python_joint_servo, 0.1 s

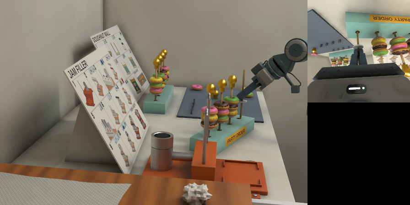R joints -95 86 -98 132 89 48 -11, 503 125 118, 62 -34 -70, 48 88 0, 5. Torso joints 520. Base. Camera 923 1522 485, -9 -96 -27, -100 9 2
arm.servo_j([-1.664, 1.501, -1.705, 2.297, 1.562, 0.843, -0.187])
arm.gripper.move(0.005)
torso.move(0.520)
base.move(0.000, 0.000, 0.000)

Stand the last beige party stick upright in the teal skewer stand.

arm.servo_j([-1.648, 1.500, -1.691, 2.295, 1.593, 0.834, -0.218])
arm.gripper.move(0.000)
